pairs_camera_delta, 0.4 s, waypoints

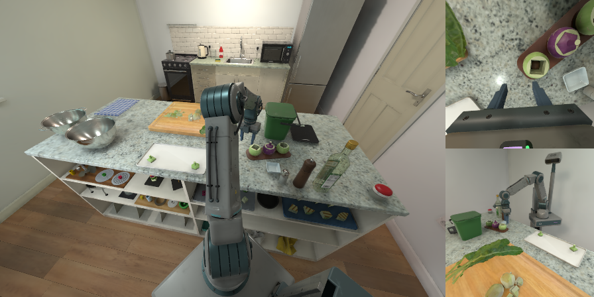R 138 -47 841, 0 75 66, 86 34 -38, 53. Base. Head -45 42. Camera 638, 0 -74 -67

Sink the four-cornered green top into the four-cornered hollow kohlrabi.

position x=-159 y=+15 z=-5 rotation rx=+0.0 ry=+0.8 rz=+0.6 | base forward=+0 left=+0 turn_left=+0.0
